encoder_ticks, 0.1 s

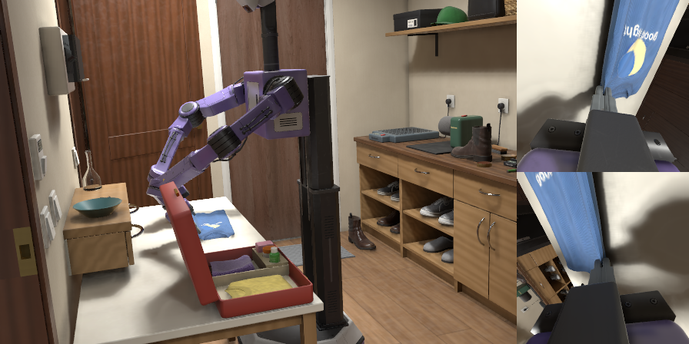R joints 75 16 57 66 -35 -86 -23, 398 -108 25, -56 3 -83, 83 -4 -56, 3. L joints 62 23 79 64 -49 -105 -19, 411 147 25, -56 3 -83, -83 4 56, 3. Torso joints 808. Base. Camera 605 2077 619, -22 -96 -20, -97 24 -7
2899,2236,2694,2803,1651,1069,1789,3,2758,2311,2950,2777,1488,859,1829,3,808,0,0,2048

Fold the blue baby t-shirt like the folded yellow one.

2899,2234,2691,2804,1639,1079,1789,1,2758,2315,2950,2783,1473,872,1827,1,808,0,0,2048
